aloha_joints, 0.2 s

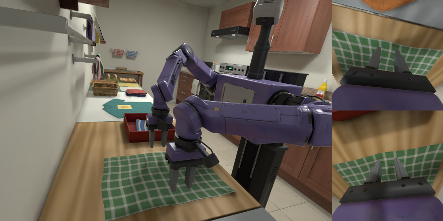R joints 125 -2 48 84 -23 -72 -11, 491 30 55, -1 0 -100, -100 1 1, 39. L joints 110 59 67 107 -52 -98 -14, 489 265 56, -1 -1 -100, 100 3 -1, 38. Torso joints 646. Base. Camera 690 623 393, -33 -90 -30, -94 31 11
[1.914, 1.036, 1.174, 1.867, -0.899, -1.712, -0.237, 0.41, 2.176, -0.026, 0.841, 1.458, -0.406, -1.249, -0.200, 0.41, 0.646, 0.000, 0.000, 0.000]

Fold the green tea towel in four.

[1.830, 1.020, 1.193, 1.847, -0.986, -1.653, -0.272, 0.41, 2.121, -0.048, 0.813, 1.431, -0.456, -1.198, -0.229, 0.41, 0.647, 0.000, 0.000, 0.000]
